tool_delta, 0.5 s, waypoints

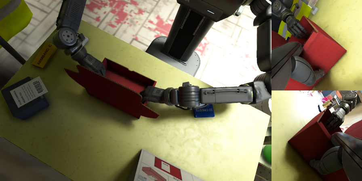R -103 708 320, 11 96 -27, 90 -21 -38, 3, tips 13 34 103, 18 49 104, 3 49 104, -10 50 101, -23 51 92. L 105 704 217, -21 97 -12, 87 13 -48, 6, tips 14 -32 102, 19 -50 104, 4 -50 103, -10 -50 101, -23 -52 91. Base. Camera 730, 7 94 34, 100 -8 0

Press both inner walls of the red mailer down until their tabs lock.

R500501503498500501498t507533480i499480491m502491495r500495498l501495499 L500500501523500495495t506468480i498517492m500506498r500503499l500500501 B500500500
